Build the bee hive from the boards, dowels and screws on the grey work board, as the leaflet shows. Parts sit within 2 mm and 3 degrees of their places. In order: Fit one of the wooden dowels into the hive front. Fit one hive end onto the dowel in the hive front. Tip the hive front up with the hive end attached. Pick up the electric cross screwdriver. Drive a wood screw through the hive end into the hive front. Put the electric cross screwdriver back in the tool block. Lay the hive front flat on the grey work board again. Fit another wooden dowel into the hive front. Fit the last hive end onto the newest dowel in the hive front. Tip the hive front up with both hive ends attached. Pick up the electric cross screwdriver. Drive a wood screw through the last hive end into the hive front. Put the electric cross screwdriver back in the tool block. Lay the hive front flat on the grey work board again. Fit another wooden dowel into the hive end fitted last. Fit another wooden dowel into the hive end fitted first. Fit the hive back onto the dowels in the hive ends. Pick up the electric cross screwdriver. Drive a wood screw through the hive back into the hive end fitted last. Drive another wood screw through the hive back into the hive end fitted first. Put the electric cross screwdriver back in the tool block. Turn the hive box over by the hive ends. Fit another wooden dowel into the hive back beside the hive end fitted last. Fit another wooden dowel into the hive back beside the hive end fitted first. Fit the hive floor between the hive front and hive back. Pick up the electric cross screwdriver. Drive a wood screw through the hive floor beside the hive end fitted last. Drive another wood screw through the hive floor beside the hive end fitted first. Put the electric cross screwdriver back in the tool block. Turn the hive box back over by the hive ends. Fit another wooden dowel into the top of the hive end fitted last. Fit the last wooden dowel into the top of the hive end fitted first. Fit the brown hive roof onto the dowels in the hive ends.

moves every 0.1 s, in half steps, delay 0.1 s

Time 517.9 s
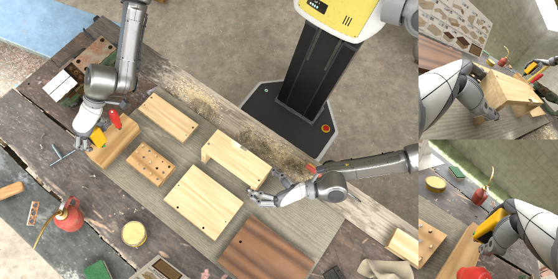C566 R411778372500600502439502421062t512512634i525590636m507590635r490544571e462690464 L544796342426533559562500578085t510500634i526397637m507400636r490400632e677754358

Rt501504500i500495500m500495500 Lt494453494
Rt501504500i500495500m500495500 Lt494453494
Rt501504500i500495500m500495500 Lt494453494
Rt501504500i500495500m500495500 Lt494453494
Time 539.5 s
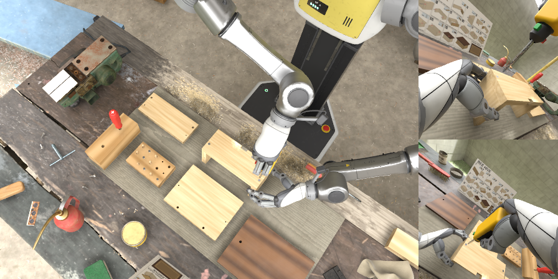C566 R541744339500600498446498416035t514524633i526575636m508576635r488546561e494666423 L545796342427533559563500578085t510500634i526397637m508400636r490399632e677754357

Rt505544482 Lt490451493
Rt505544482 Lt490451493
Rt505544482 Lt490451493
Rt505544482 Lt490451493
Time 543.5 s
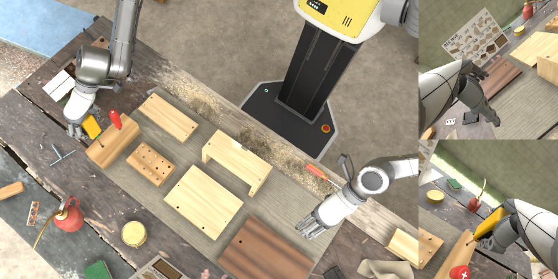C566 R410761372501600498440498420035t514524633i526575636m508576635r488546561e461678470 L580773308498600501576501565104t509510633i525388635m507388635r489388632e674673334

Rt502544482
Rt502544482
Rt502544482
Rt502544482
Rt502544482
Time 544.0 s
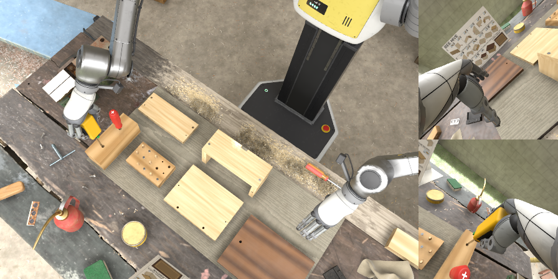C566 R410761372500600498440498420035t514524633i526575636m508576635r488546561e461678470 L580772308500600500576500565104t509510633i525388635m507388635r489388632e674673334

R503498504t502544482
R505504505498500502500t502544482
R505512505t501544482
R505518505t501544482 L502498502
R504526503500500500500t501544482
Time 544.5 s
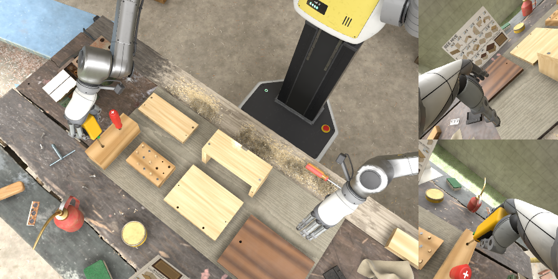C566 R410764373500600497440497420035t514524633i526575636m508576635r488546561e460680470 L580772308500600500576500565104t509510633i525388635m507388635r489388632e674673334

R502538502t501544482e503528477
R502544502t501544482e503534475
R502544502t501544482e503534479
R502536502t501544482
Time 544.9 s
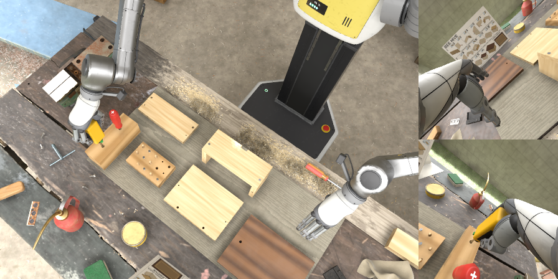C566 R410774373500600498440498420035t514524633i526575636m508576635r488546560e461685468 L580772308500600500576500565104t509510633i525388635m507388635r489388632e674673334

R503526504t501544482
R503518504t501544482
Rt501544482
Rt501544482
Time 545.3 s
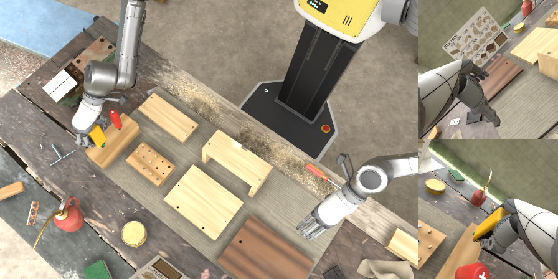C566 R410778373500600497440498420035t514524633i526575636m508576635r488546560e461689467 L580772308500600500576500565104t509510633i525388635m507388635r489388632e674673334

Rt501544482
Rt501544482
Rt501544482
R502498502t499530491i498484496m499485495
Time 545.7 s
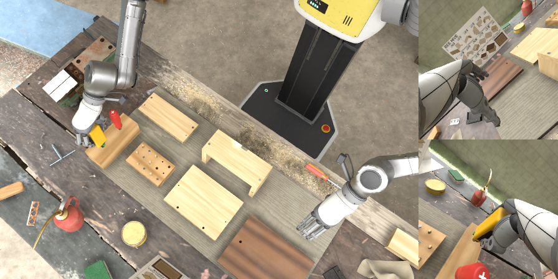C566 R410778373500600497440498420035t514524633i526575635m508576635r488546560e461689467 L580772308500600500576500565104t509510633i525388635m507388635r489388632e674673334

Rt500507499i500496499m500496499
Rt500499500i500501500m500501500
R503500504
Ri500501500m500501500
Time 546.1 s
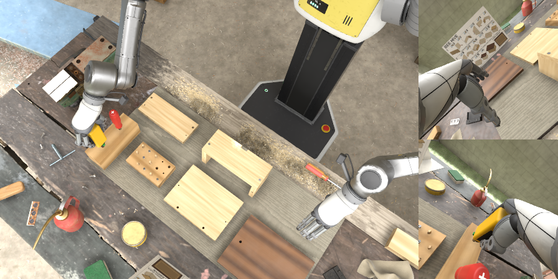C566 R410778373500600497440498420040t514522634i526577636m508578635r488546560e461689467 L580772308500600500576500565104t509510633i525388635m507388635r489388632e674673334

Rt500500499i500501500
Rt500497500i500503500m500503500
Rt499494500i499507500m499508500r501498503
Rt499491501i499509500m499511500r501498507
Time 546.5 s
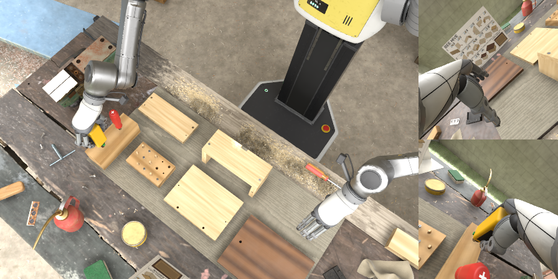C566 R410778373500600497440498420043t514520633i526579636m508580635r488546561e461689467 L580772308500600500576500565104t509510633i525388635m507388635r489388632e674673334

Rt499491501i500510500m499511500r501497507
Ri500508500r500499506
Rm500503500r500500504
Rr500500503
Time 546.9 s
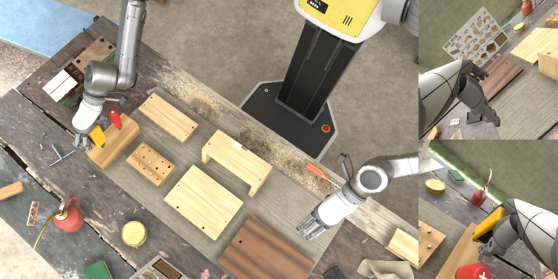C566 R410778373500600497440498420064t512511634i526591636m507592635r489543569e461689467 L580772308500600500576500565104t509510633i525388635m507388635r489388632e674673334

hold
R502492502r500500501
R502472502
R504448503
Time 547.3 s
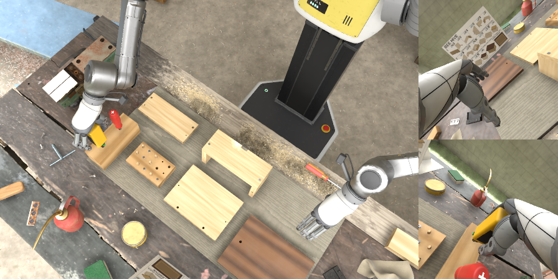C566 R410776373500600497440497420065t512510634i526592636m507592635r489543571e461688468 L580772308500600500576500565104t509510633i525388635m507388635r489388632e674673334

R504422503
R504406503e504440501
R504400501
R516412500
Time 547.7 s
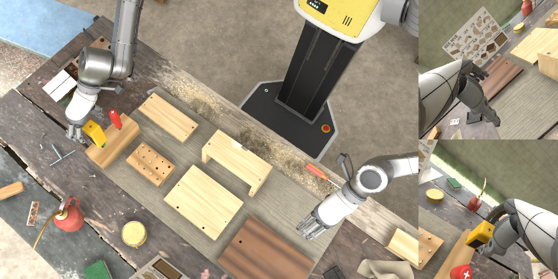C566 R410758373499600497439497420065t512510634i526592636m507592635r489543571e461675471 L580772308500600500576500565104t509510633i525388635m507388635r489388632e674673334

R552448493502500500500
R585484489
R601506487
R605514486e503498490
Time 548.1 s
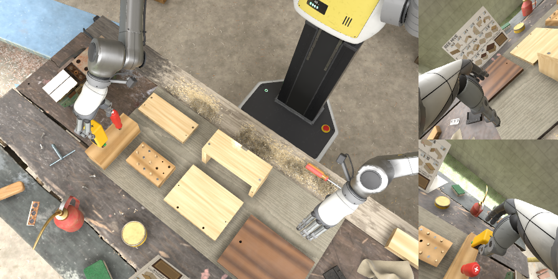C566 R426751370499600497439497421065t512510634i526592636m507592635r489543571e461670474 L580772308500600500576500565104t509510633i525388635m507388635r489388632e674673334

R605518486e504502481
R607516484502500498500e503510479
R605516484e505512473
R605518486
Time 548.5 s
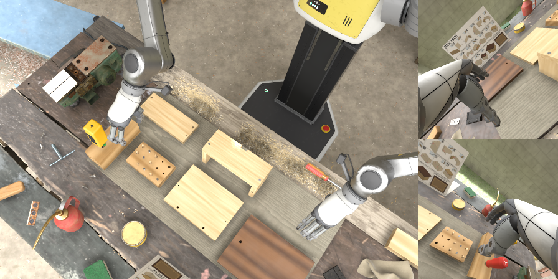C566 R446755367499600498439498421065t512510634i526592636m507592635r489543571e461671473 L580772308500600500576500565104t509510633i525388635m507388635r489388632e674673334

R605516484
R605516486502500500500
R605516486e514512452
R605516484e517510447
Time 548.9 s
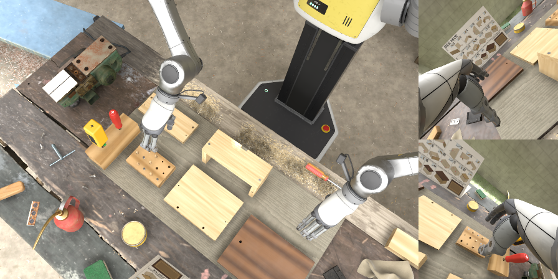C566 R472759363499600499439498421065t512510634i526592636m507592635r489543571e463674464 L580772308500600500576500565104t509510633i525388635m507388635r489388632e674673334

R605516484e521512443
R605514484e524518438
R603514486e528516438
R603516486502500500500
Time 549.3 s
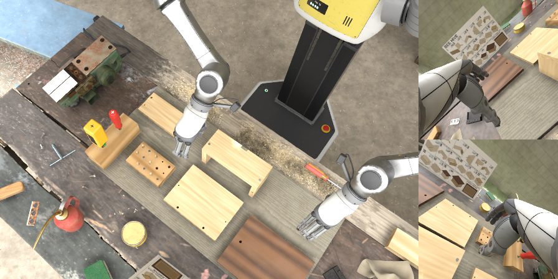C566 R494763359499600499439498421065t512510634i526592636m507592635r489543571e468677451 L580772308500600500576500565104t509510633i525388635m507388635r489388632e674673334

R603516486
R603514484
R603516486e545518432
R599520487e550520433
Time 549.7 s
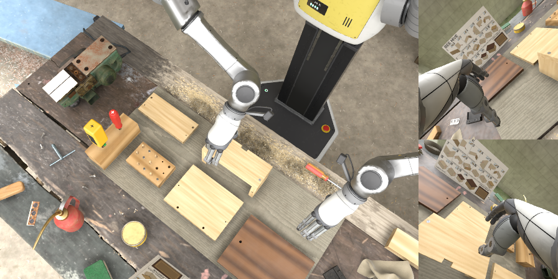C566 R514766356499600500439499421065t512510634i526592636m507592635r489543571e474681441 L580772308500600500576500565104t509510633i525388635m507388635r489388632e674673334

R585532489e547530441
R564544494
R530538498
R508526503
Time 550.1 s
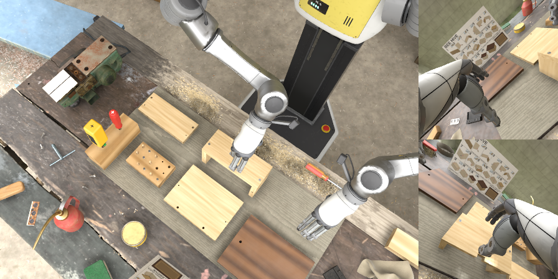C566 R531774353499600500439499421065t512510634i526592636m507592635r489543571e484686428 L580773307500600500576500565104t509510633i525388635m507388635r489388632e673673334

R499510504
hold
hold
hold
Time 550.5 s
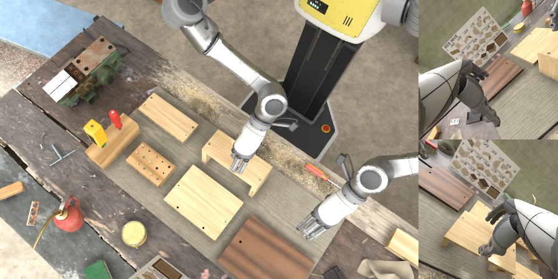C566 R531776353499600500439499421065t512510634i526592636m507592635r489543571e485690427 L580772308500600500576500565104t509510633i525388635m507388635r489388632e673673334

hold
hold
R497498504
hold
hold
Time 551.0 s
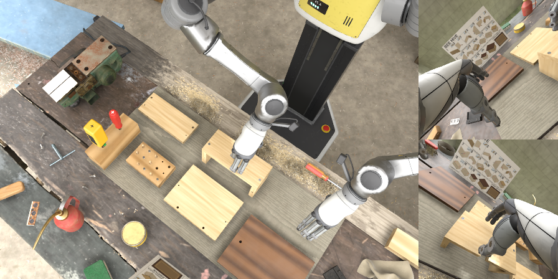C566 R531776353499600500439499421065t512510634i526592636m507592635r489543571e484690428 L580772308500600500576500565104t509510633i525388635m507388635r489388632e673673334

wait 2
Rt499497500i500504500m500502500r500499502
Rt498490501i500511501m500508501r499499519
Rt497484500i499517500m500515501r498516546
Rt498484499i499516499m499517500r498550556
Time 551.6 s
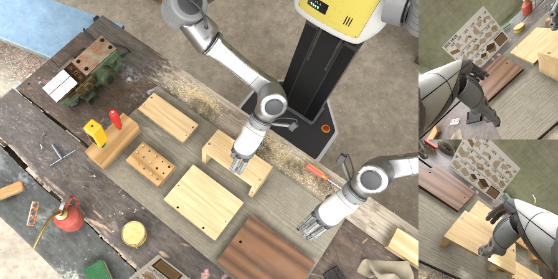C566 R531776353499600500439499421079t511503635i526600637m507597636r489541583e484690428 L580772308500600500576500565104t509510633i525388635m507388635r489388632e673673334

Rt499490498m499513499r500565539
Rr501554514
Rr501523500
Rr501510499
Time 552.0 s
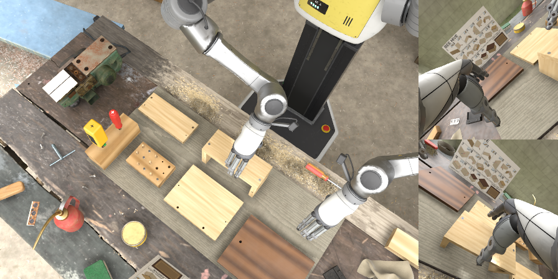C566 R531776353499600500439499421104t509490633i525610635m506612636r488607632e484690428 L580772308500600500576500565104t509510633i525388635m507388635r489388632e673673334

R498504502t500501501i501500500m500498500r500502499
R499520504502500500500i501500500
R501534506i500501500
R501536504
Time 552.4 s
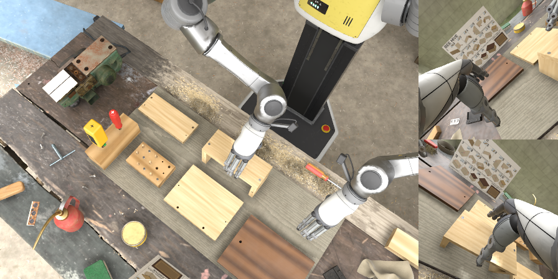C566 R530778353499600500439500421104t509490633i525609636m506611635r489611631e485691427 L580772308500600500576500565104t509510633i525388635m507388635r489388632e673673334

R498530502e504522497
R499520504e504514497
R501510504e504510497
Re504506497
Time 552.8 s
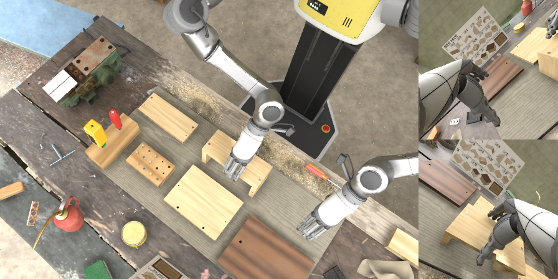C566 R530785353499600501439500421103t509491633i525611635m506611635r488611631e485696427 L580773308500600500576500565104t509510633i525388635m507388635r489388632e674673334

hold
hold
hold
hold
Le506524499
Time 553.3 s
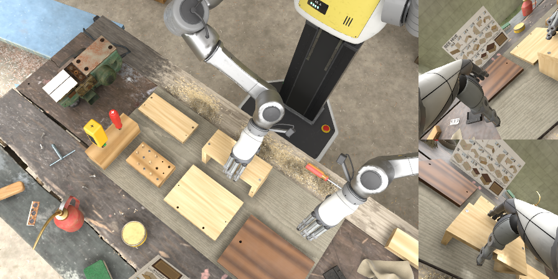C566 R530786353499600501439500421103t509491633i525611635m506611635r488611631e486696427 L580772308500600500576500565104t509510633i525388635m507388635r489388632e673673334

Le522542501
Le520550501
Le518550502
Le521552503
